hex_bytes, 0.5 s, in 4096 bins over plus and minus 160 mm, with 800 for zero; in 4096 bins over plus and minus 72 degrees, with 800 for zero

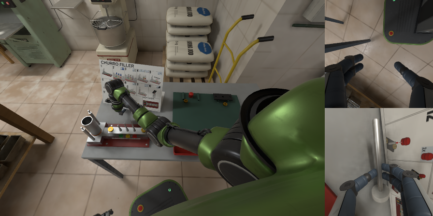R -252 741 526, 5 91 40, 22 -40 89, 6, tips 0 -11 144, 12 12 146, -12 12 146. L -240 839 -80, -11 96 25, 38 27 -88, 70, tips 0 44 145, 12 -43 147, -12 -43 147. Base. Head -28 54. Camera 1596, 0 81 58, 100 0 0

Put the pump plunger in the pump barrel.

7947CC6E985D9E5870FFF8008008008008008008007F37F8800800800800800800713800800800800800800800800800800800800800800
